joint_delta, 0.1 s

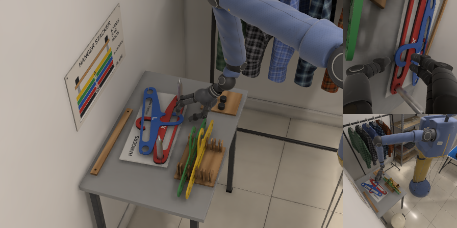R joints 22 93 -129 93 52 -27 122, 106 -952 836, 49 -45 -74, 54 -50 67, 51, tips 0 -36 176, 15 37 177, -15 37 177. Torso joints 927. Base. Camera 1211 302 2504, -45 -55 -71, -75 66 -3

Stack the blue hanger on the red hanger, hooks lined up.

R503526512522470520496510t500494493i500502490m500502490 B500500500
